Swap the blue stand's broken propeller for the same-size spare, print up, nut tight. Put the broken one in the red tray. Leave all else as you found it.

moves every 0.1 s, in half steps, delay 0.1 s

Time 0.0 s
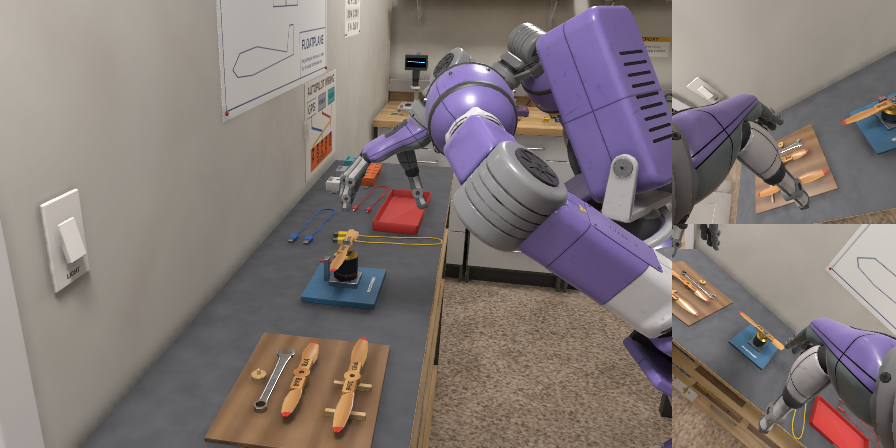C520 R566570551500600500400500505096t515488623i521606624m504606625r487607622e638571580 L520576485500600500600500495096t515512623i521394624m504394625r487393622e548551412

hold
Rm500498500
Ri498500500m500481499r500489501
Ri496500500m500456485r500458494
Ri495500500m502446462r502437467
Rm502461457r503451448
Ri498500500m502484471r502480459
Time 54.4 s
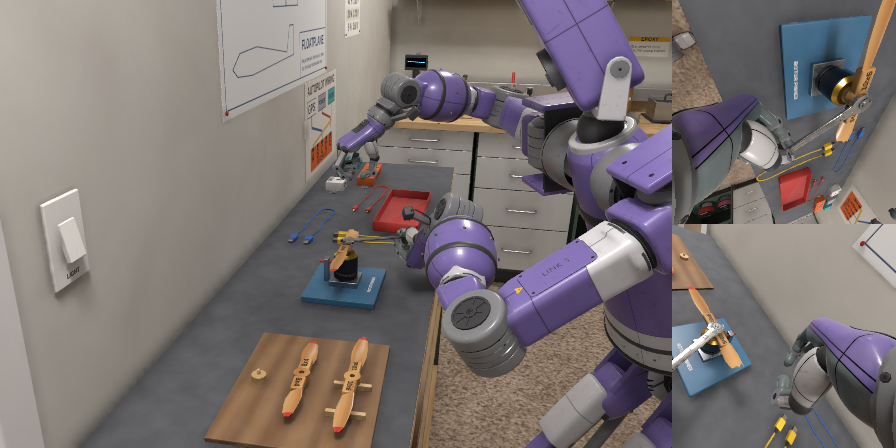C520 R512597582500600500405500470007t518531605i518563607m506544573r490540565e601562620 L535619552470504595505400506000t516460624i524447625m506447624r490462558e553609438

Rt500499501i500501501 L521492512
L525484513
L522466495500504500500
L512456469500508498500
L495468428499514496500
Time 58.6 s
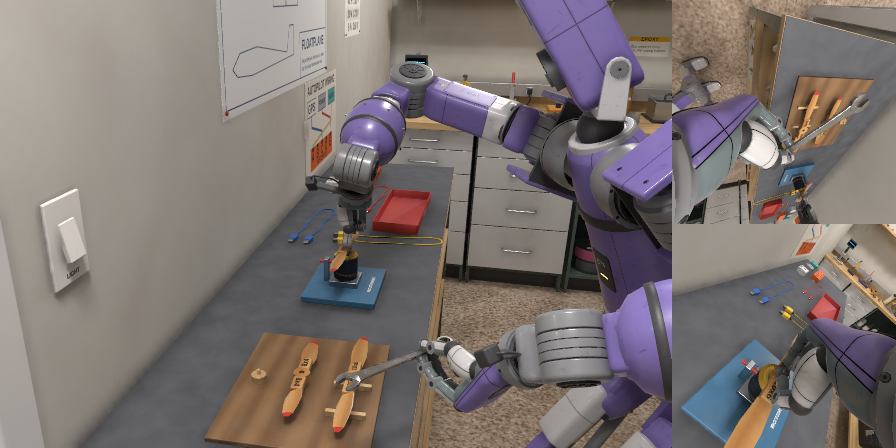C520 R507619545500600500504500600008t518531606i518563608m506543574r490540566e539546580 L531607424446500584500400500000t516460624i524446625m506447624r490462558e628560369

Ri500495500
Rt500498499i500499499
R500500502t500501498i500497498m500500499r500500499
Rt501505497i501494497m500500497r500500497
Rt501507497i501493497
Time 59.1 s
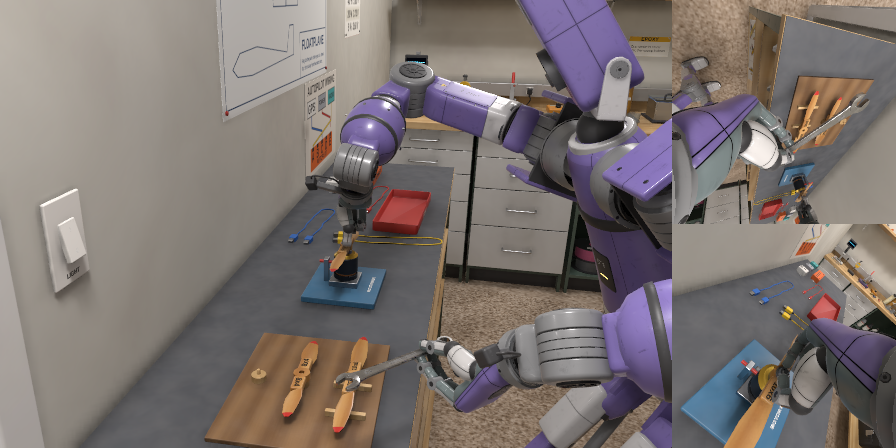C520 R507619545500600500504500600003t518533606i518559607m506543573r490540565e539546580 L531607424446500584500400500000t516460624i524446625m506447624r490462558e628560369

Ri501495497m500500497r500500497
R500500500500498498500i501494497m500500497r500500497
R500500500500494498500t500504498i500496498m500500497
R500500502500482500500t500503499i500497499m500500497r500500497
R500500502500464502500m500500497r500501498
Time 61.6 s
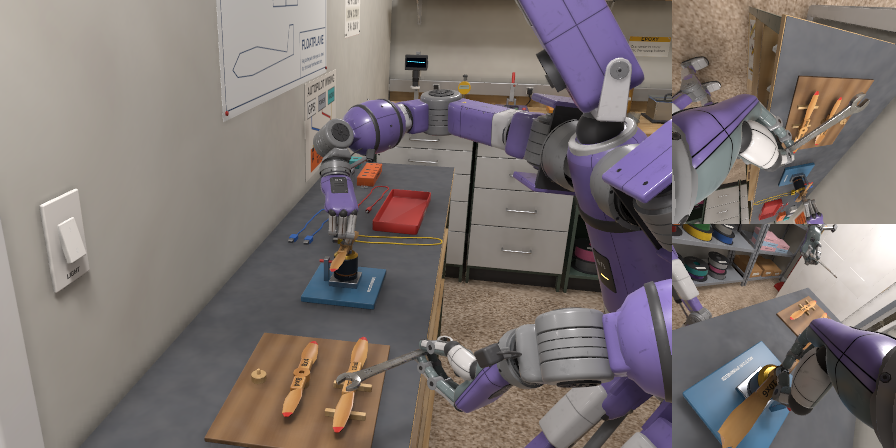C520 R506619544499600500523500403002t518535606i518559608m506545563r490543556e561562607 L531607424446500584500400500000t516460624i524446625m506447624r490462558e628560369

R500502498500384498500
R502502498500384500500e432490423
R502502498500386500500
R502502500502384500500e453492433
R502502500502388500500e465488444
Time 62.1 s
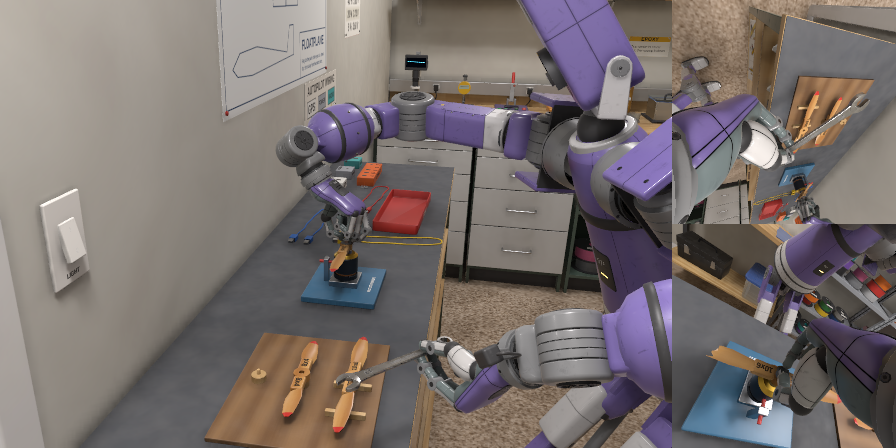C520 R506619544499600499596500472002t518534606i518558608m506545563r490543556e542561589 L531608424446500584500400500000t516460624i524446625m506447624r490462558e627559369

R502502500502398500500e476472454
R502502500502414500500
R502502500502436500500e491476477
R502502500500460500500e495476485
R500502500500480500500
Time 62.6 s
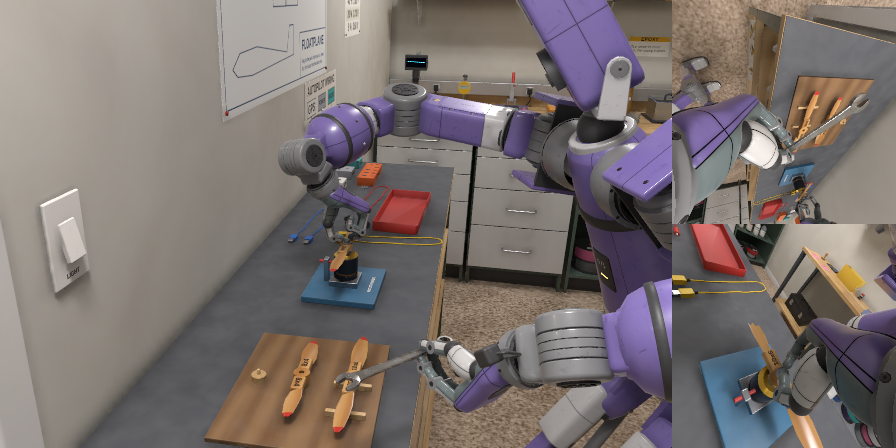C520 R507619544500600499589501546002t518534606i518558608m506545563r490543556e537556579 L531607424446500584500400500000t516460624i524446625m506447624r490462558e627560369

Rt500506497i501493496
Rt500507497
hold
R500502498500504500500t500504498i501495498
R500502498500510498500t500501500i500499500
R500502498500522498500t500499500i500501500
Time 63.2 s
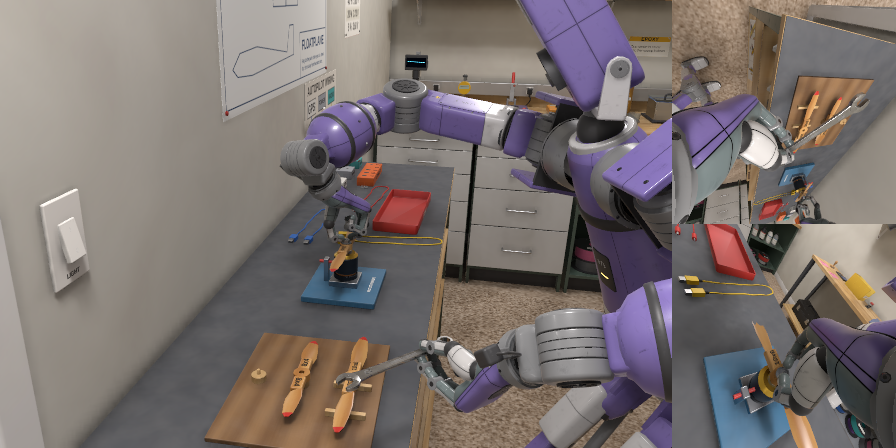C520 R507619544500600499587501550002t518534606i518558608m506545563r490543556e536554578 L531607424446500584500400500000t516460624i524446625m506447624r490462558e627560369

R498502498500540500500t500498500i500502500
R496502499500562500500t500497500i500503500e504506511
R498500498500580500500t500497500
R498500500500594500500i499502500
R498500500500606500500e529508551
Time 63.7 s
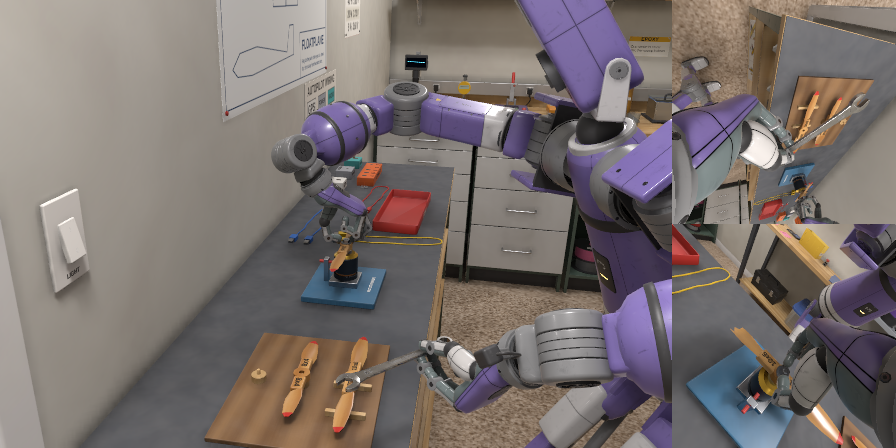C520 R506619544500600500600500500007t517531606i518562608m506545563r490543556e537556580 L531607424446500584500400500000t516460624i524446625m506447624r490462558e628560369

R497500503500610498500
R497498503498614498500i500501500m500499502r500499502e552502571
R498500502498614500500m500499506r500499505
R500498502498614500500m500499507r500499505e574498578
R501500504498612500500r500499505
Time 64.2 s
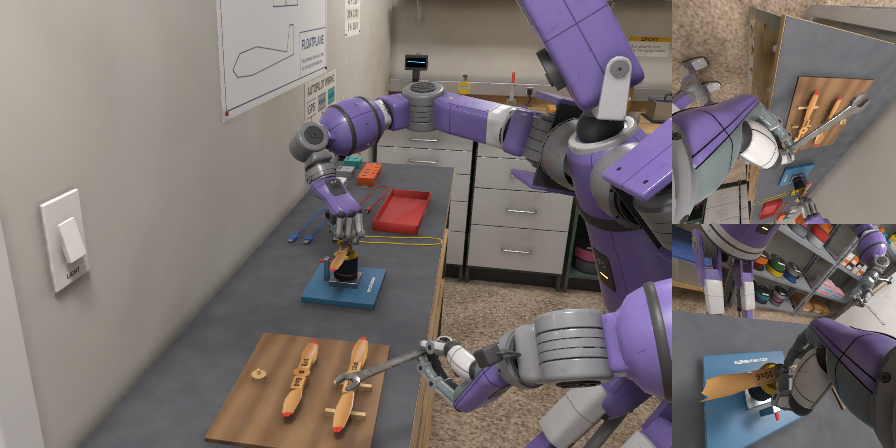C520 R505619544500600500552500415008t517530606i518563608m506543567r490542559e549557596 L531607424446500584500400500000t516460624i524446625m506447624r490462558e627560369

R501500504498612500500m500500504r500499504
R500500502498610500500m500500503r500499504e579502554 L500500500e500502500
R500498502498598500500t500500501 Le502506500
R502498500500590500500m500500502
R504500499500584500500
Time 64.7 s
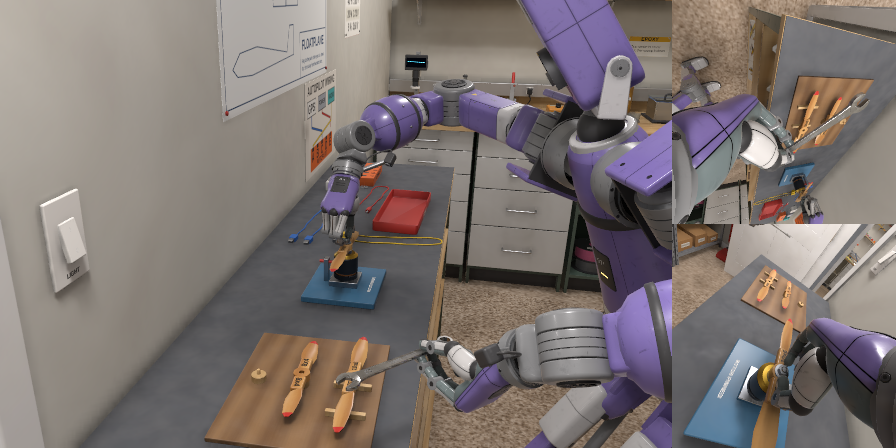C520 R505619545501600500459500409008t518530606i518563608m506543573r490541565e569557611 L531607424446500584501400500000t516460624i524446625m506447624r490462558e628560369

R502500500500582500500r500500501e529516518
R502500500500580500500
R502500502500584500500e500518500 Le500502498
R500498500500588502500
R500500502500594502500
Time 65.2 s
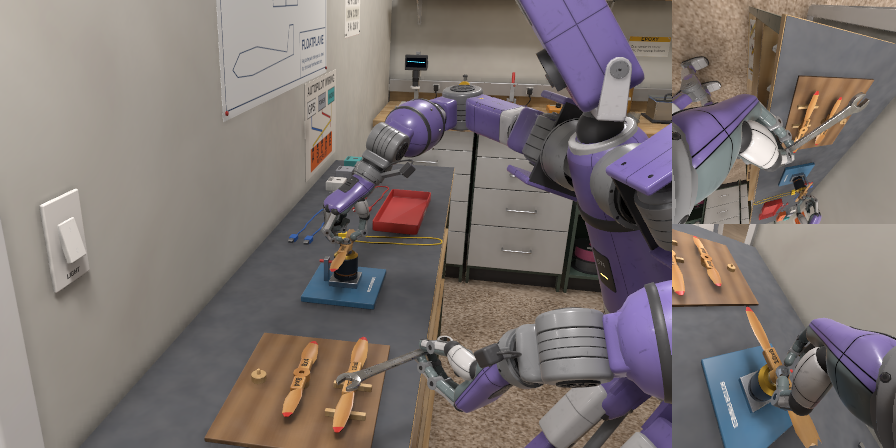C520 R506619545501600500407501463008t518530607i518563608m506543574r490541566e575561614 L531607424446500584500400500000t516460624i524446625m506447624r490462558e628561369

R500498500500604502500
R500500500500612500500
R502500498502614500500e400482426
R502500498502612498500
R502500498502616498500e413484412
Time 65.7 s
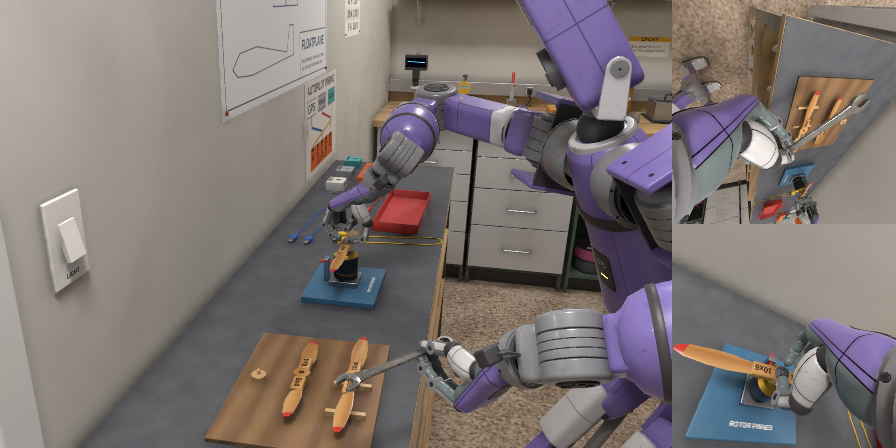C520 R506619545500600498417501556008t518530607i518563608m506543574r490541566e557559604 L531608424446500584500400500000t516460624i524446625m506447624r490462558e628561369

R502502498503610497500e428468413
R502500498503602497500e445448418 Le500502500
R502498498503586497500e465448434
R502498500502562498500
R502500500502540498500e488484472
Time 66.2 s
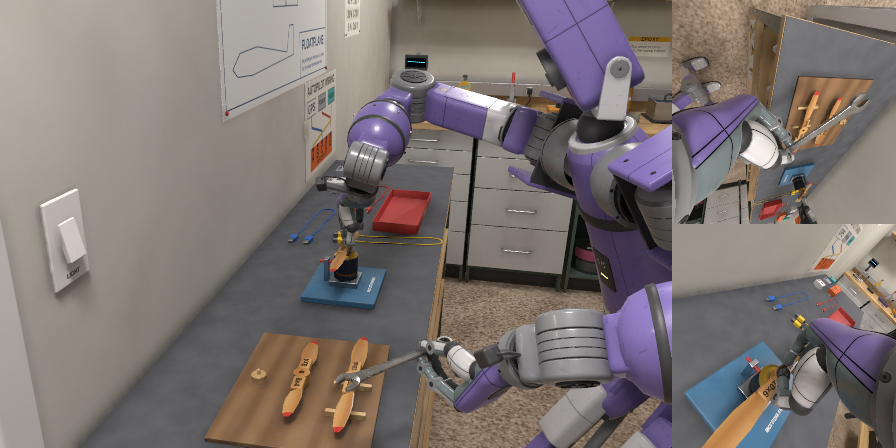C520 R507619545499600499492501600008t518530607i518563608m506543574r490541566e541550584 L531608424446500584500400500000t516460624i524446625m506447624r490462558e628561369

Le498494500
hold
R500498500500500500500
R500502500
hold
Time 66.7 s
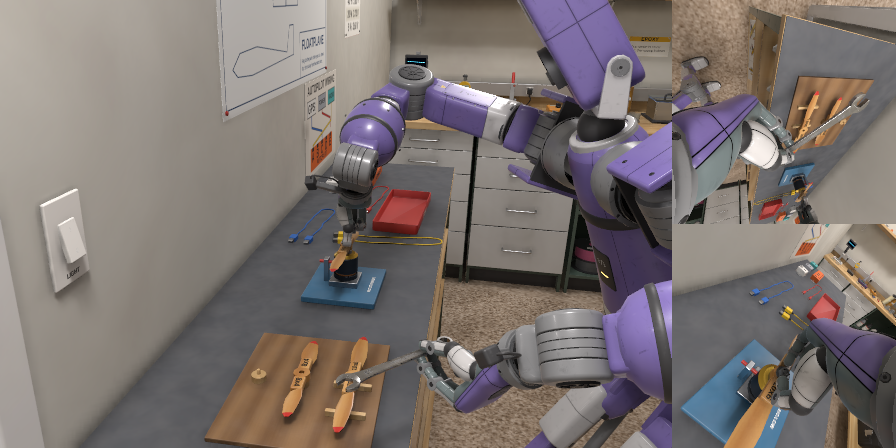C520 R507619545500600500504500600008t518530607i518563608m506543574r490541566e539547580 L531608424446500584500400500000t516460624i524446625m506447624r490462558e628560369

R500500500t500505500i500496500
Ri500495500
R500500502i501495500
Rt500501500i501495500
Rt500498499i500499499
Rt500502498i500497498m500500499r500500499
Rt501505496i501495496m500500497r500500497
Rt501507497i501494497
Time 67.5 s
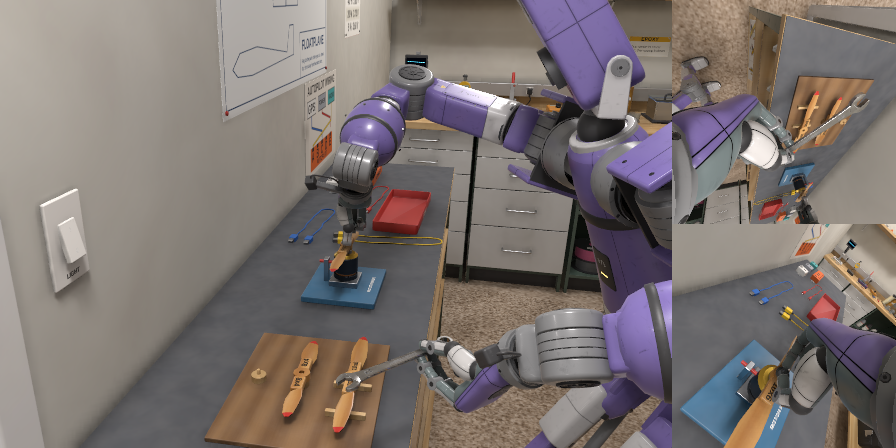C520 R507619545500600500504500600003t517533606i518558608m506543574r490541566e539547581 L531608424446500584500400500000t516460624i524446625m506447624r490462558e628560369

Rt501507497i501493497m500500497r500500497
R500500502500494500500m500500497r500500497
R500500502500484500500t501508497i502492497m500500497
R500500502500466500500m500500497r500500497
R498500502500446500500
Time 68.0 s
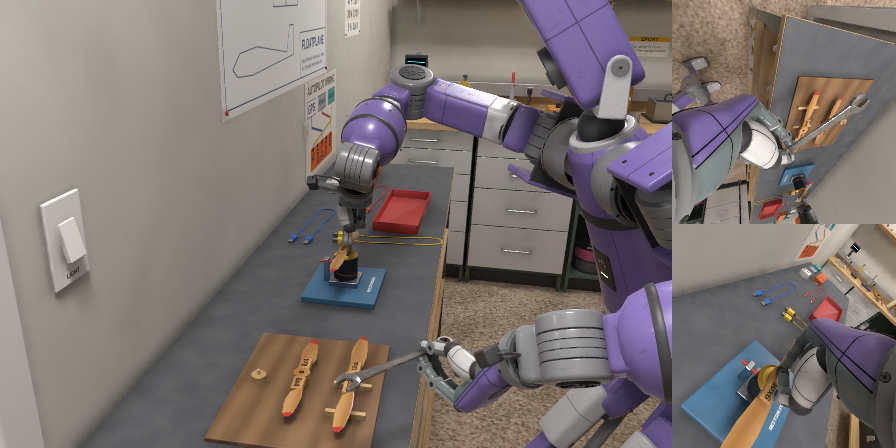C520 R507619545500600500499500600002t518534606i519557608m507543569r490541561e540547581 L531608424446500584500400500000t516460624i524446625m506447624r490462558e628560369

R497502503498424500500t500508496m500500497r500501497
R497502503498408500500
R497502503500394500500m500500497r500501498e556502570
R497502503500388500500e574524586
R497502503500386500500
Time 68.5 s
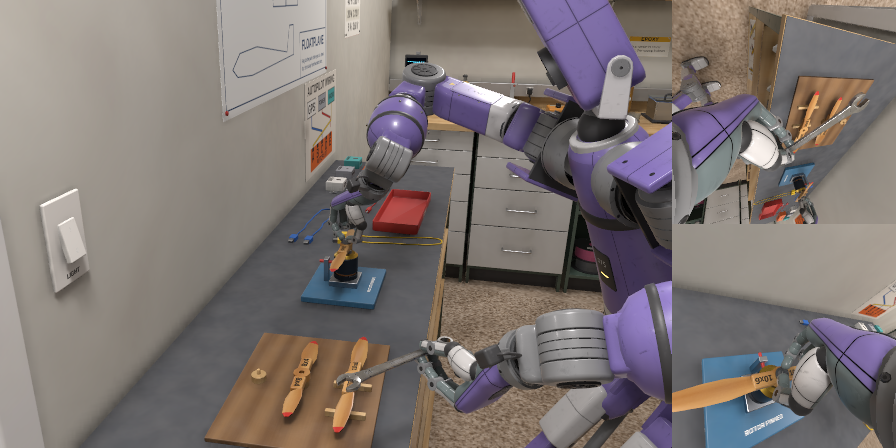C520 R506619545500600499432501574002t518534606i520557608m507543565r490542557e549547594 L531608424446500584500400500000t516460624i524446625m506447624r490462558e628561369

R497502503498388500500m500501499r500501499
R496502501498392502500
R498502500498396502500
R498502500498406500500e553518527
R498502500498416500500
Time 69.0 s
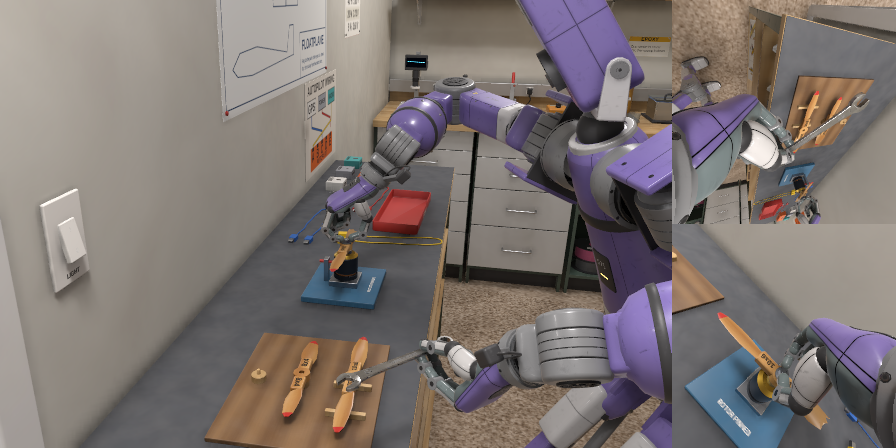C520 R506619545501600500402501482002t518534606i520557608m507544563r490543556e571557612 L531607424446500584500400500000t516460624i524446625m506447624r490462558e628561369

R498502500498420500500
R498502500498420500500
R498502500498422500500e485512495
R498502500500418500500e474520485 Le502492500
R498502500500410500500e458524478
